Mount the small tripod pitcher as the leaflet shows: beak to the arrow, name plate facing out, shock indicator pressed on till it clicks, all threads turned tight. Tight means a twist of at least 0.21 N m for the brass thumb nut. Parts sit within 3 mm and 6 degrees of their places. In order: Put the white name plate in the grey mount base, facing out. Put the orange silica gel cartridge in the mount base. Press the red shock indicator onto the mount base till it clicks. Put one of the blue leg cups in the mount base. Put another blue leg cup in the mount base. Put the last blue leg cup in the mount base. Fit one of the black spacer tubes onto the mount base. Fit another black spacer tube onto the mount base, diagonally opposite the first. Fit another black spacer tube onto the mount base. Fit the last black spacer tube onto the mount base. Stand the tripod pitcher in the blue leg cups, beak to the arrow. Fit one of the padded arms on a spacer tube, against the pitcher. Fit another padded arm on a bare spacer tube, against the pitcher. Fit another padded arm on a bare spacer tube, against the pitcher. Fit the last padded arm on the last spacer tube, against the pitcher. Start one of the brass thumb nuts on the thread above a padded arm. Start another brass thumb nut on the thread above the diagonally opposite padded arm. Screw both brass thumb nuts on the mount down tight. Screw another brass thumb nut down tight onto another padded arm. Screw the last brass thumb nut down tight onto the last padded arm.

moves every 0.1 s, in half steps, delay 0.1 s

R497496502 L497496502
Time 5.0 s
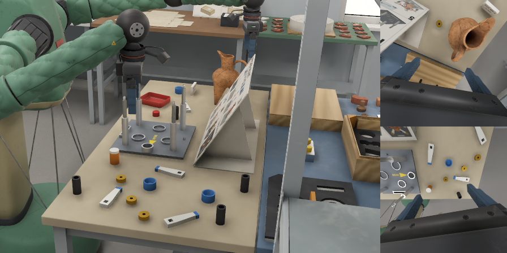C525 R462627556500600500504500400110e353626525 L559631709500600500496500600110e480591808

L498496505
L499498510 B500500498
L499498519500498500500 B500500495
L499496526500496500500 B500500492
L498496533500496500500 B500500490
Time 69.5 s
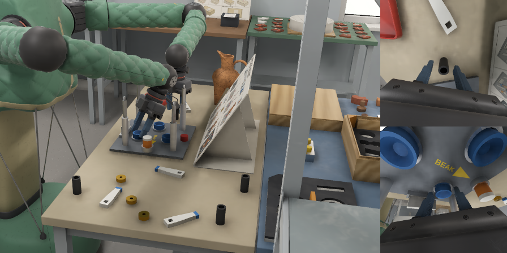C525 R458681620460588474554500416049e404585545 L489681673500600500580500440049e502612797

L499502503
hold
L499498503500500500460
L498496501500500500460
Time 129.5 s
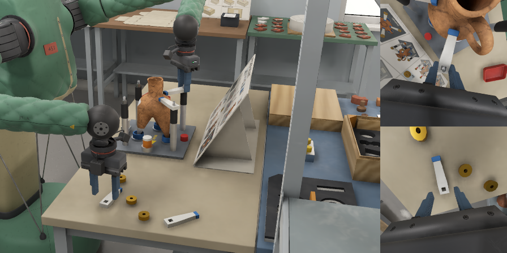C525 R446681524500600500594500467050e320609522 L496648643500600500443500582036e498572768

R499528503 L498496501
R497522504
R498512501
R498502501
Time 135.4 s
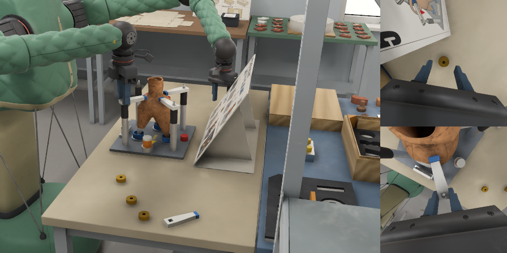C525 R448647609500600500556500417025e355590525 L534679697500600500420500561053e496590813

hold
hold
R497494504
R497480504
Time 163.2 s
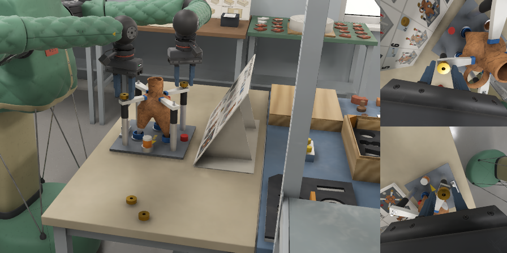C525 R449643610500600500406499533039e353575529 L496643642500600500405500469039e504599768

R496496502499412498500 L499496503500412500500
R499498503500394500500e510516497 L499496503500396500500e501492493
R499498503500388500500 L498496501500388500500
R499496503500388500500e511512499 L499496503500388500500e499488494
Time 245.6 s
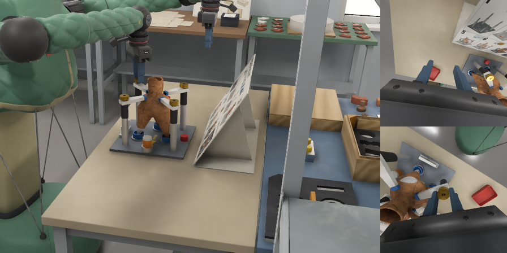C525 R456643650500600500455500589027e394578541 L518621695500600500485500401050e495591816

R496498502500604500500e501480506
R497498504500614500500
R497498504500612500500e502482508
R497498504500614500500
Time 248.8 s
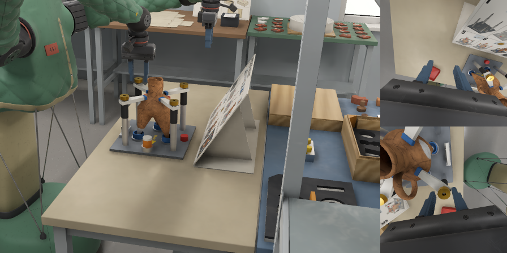C525 R456643650500600500400500502039e384532562 L518621695500600500485500401050e495591816

R499500498500392500500
R497498499500390500500e520552471
R496498500500388500500
R496498502500388500500e519548476
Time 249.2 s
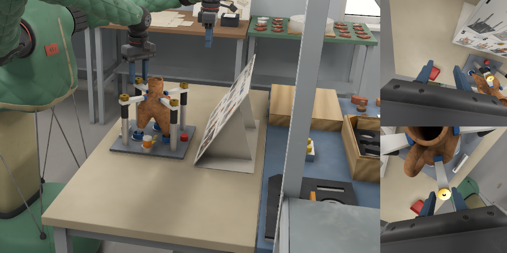C525 R456643650500600500427500432039e386541556 L519621695500600500485500401050e495591816

R498498501500388500500
R500496500500388500500e517544481
R498498501500386500500
R496500502500388500500e517542486
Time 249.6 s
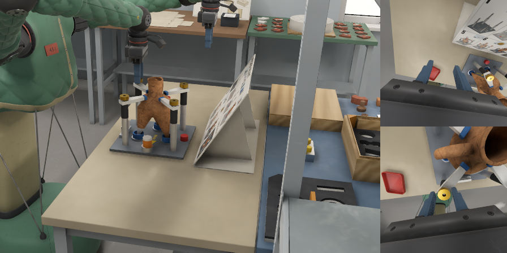C525 R456643650500600500501500400039e388550551 L518621695500600500485500401050e495591816

R498498501500386500500
R498498501500384500500e516540487
R498498501500384500500
R498498501500388500500e515536490
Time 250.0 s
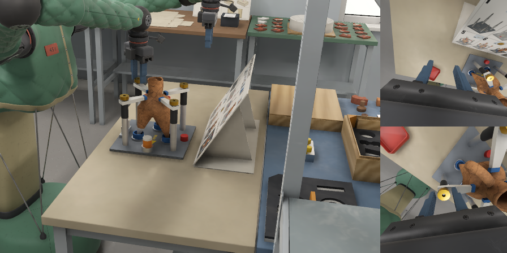C525 R456643650500600500574500433039e389558547 L518621695500600500485500401050e495591816

R498498501500388500500
R498498501499388498500e513534491
R498498501500388500500
R496496502500388500500e512532493
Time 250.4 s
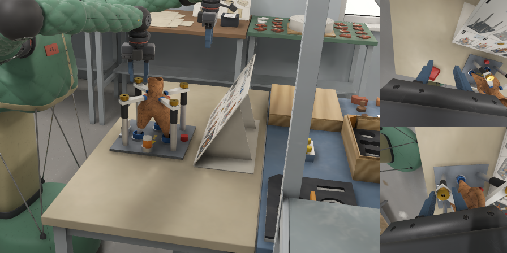C525 R456643650500600500598500519039e391566544 L518621695500600500485500401050e495591816

R498498501500386500500
R498498501500388500500e512530493
R498498501500388500500
R498498501500388500500e510528492
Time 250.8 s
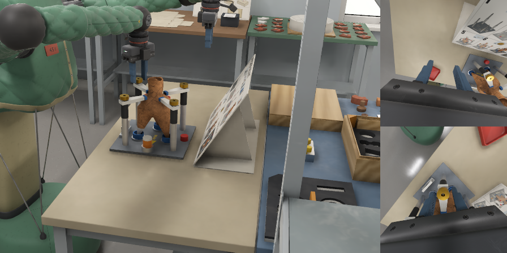C525 R456643650500600500560500580039e392571543 L518621695500600500485500401050e495591816

R498498501500388500500
R498498501500386500500e511530494
R498498501500392500500
R498498501500404500500e510524497
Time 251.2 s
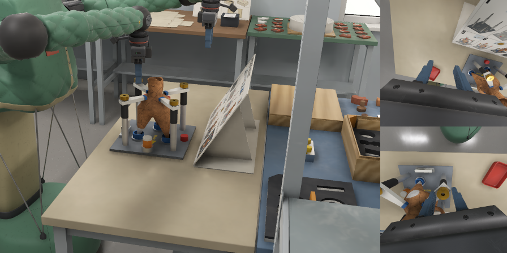C525 R456643650500600500484500599039e393576542 L518621695500600500485500401050e495591816

R498498501502424499461
R498496501500458500500
hold
hold
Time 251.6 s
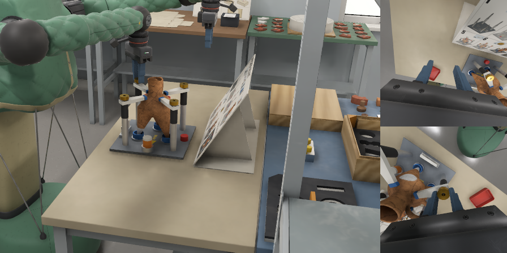C525 R456643650500600500442500581027e394580541 L518621695500600500485500401050e495591816

hold
hold
R498496501500532500500e504498503
R498496501500566500500
R498498501499592498500e501484506
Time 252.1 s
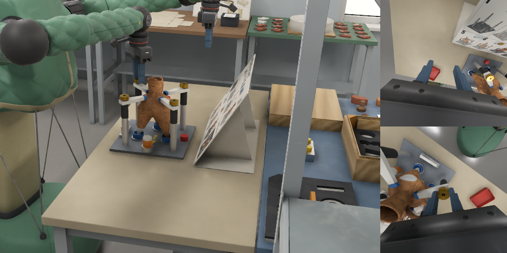C525 R456643650500600500449500586027e394579541 L518621695500600500485500401050e495591816

R496498502499606498500
R497498504500610500500e502478508
R497498504500614500500
R497498504500616500500e502480508
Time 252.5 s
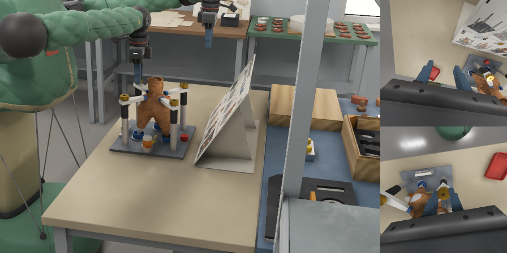C525 R456643650500600500518500598027e393574542 L518621695500600500485500401050e495591816

R497498504500616500500e500478509
R497498504500616500500
R497498504500614500500e503478510
R497498504500614500500
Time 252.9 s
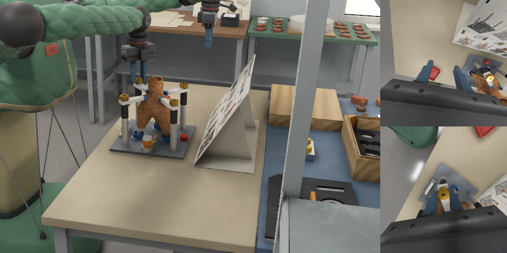C525 R456643650500600500585500553027e391569544 L518621695500600500485500401050e495591816

R498498505500612500500e501472511
R498498505500616500500
R500498504500616500500e503474514
R500498504500612500500
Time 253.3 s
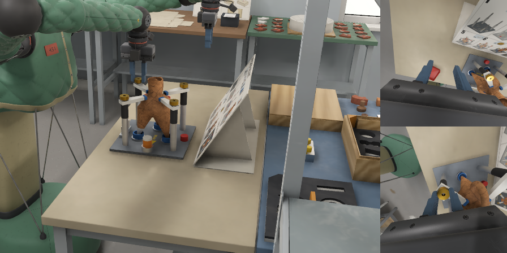C525 R456643650500600500596500472027e390563546 L518621695500600500485500401050e495591816

R500498504500612500500e503474514
R500498504500614500500e502468517
R500498504500614500500
R500498504500614500500e502468520
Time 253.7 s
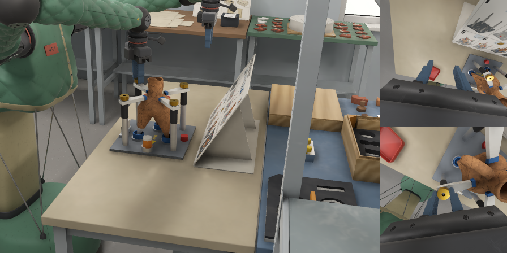C525 R456643650500600500545500411027e389556548 L518621695500600500485500401050e495591816

R502498504500612500500
R502498504500614500500e502464524
R501498502500614500500
R501498502500614500500e503460526
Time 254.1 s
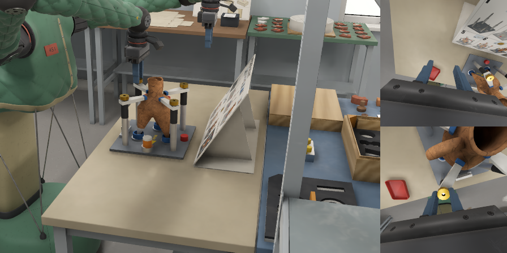C525 R456643650500600500465500406027e387548552 L518621695500600500485500401050e495591816

R501498502500614500500
R501498502500614500500e502456533
R501498502498610501500
R501498502498596501500
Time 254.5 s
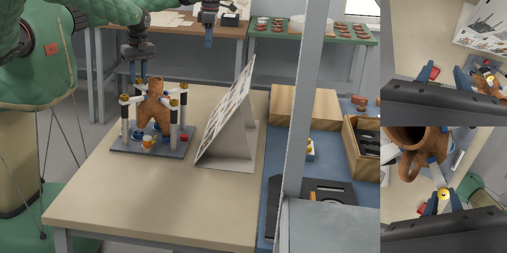C525 R456643650500600501407500463027e385539557 L518621695500600500485500401050e495591816

R500496500500574500512e505472527
R498496501499542498500
hold
R498498501
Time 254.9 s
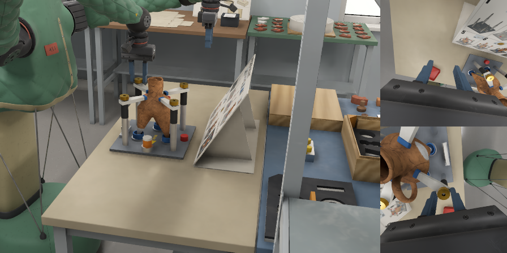C525 R456643650500600500401500516039e384532563 L518621695500600500485500401050e495591816

R498498501500494500500
R498498501500468500500
R497498499500436500500
R497498499500410500500e519550472
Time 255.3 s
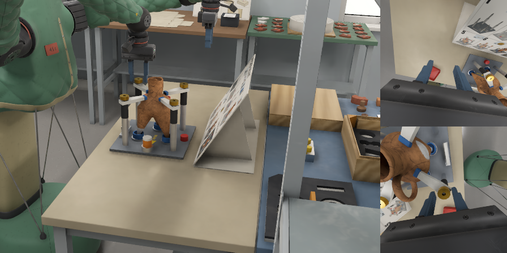C525 R456643650500600500400500508039e384533562 L518621695500600500485500401050e495591816

R497498499500394500500
R496498502500386500500e520552473
R498498501500388500500
R498498501500386500500e520548478
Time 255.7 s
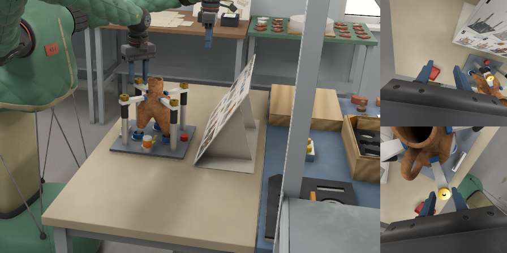C525 R456643650500600500420500440039e386542555 L518621695500600500485500401050e495591816

R497498499500388500500
R498498501500390500500e517544481
R498498501500388500500
R498498501500388500500e516538487
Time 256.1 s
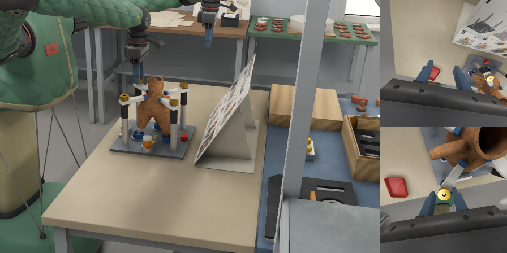C525 R456643650500600500491500400039e388551550 L518621695500600500485500401050e495591816

R498498501500388500500
R498496501500386500500e517538489
R498498501500388500500
R498498501499386498500e515538490
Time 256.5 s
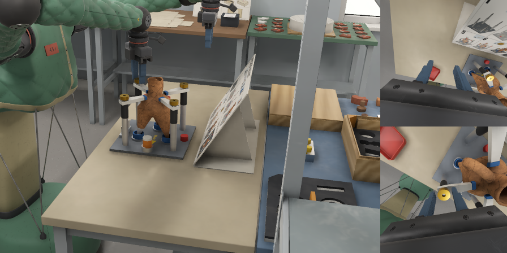C525 R456643650500600500566501425039e389558547 L518621695500600500485500401050e495591816

R498498501499386498500
R498498501500386500500e514534492
R496498502500388500500
R496498502500388500500e512532493
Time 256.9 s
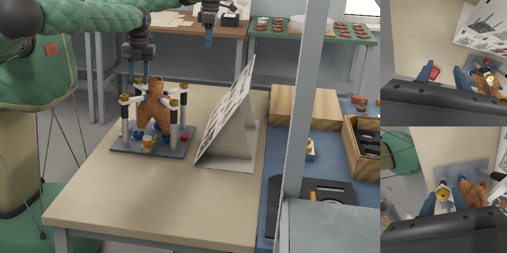C525 R456643650500600500600500499039e391565545 L518621695500600500485500401050e495591816

R498498501500386500500
R498498501500384500500e513532495
R498498501500386500500
R498498501499386498500e511528496
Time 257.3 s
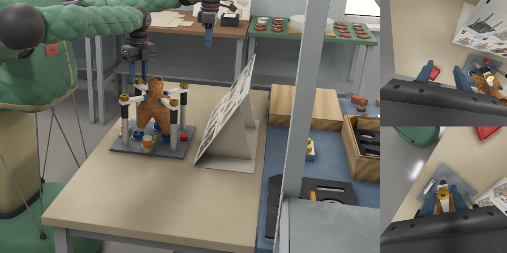C525 R456643650500600500561500579039e393573543 L518621695500600500485500401050e495591816

R498498501499388498500
R498498501500386500500e511528494
R498498501500390500500
R498498501500404500500e510524497
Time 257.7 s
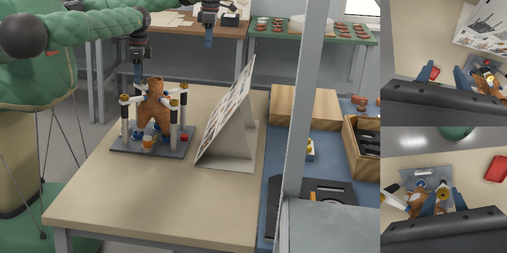C525 R456643650500600500493500600039e393576542 L518621695500600500485500401050e495591816

R498498501500428500461
R498496501500458500500
R498496501500484500500
hold
